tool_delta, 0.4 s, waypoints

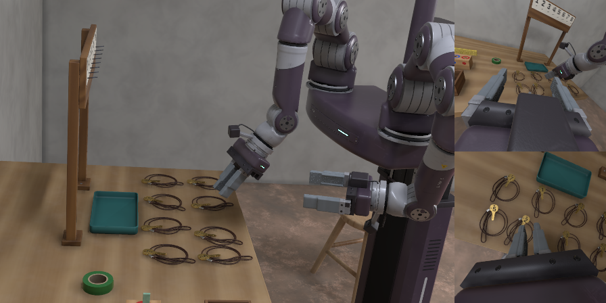R 56 654 1471, -56 82 -14, -54 -23 81, 17. L 238 556 1294, -97 7 23, 22 -13 97, 94. Camera 774, 4 35 93, 99 -10 0

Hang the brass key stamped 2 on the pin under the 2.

R500479538491490550500 L500500500500500500500
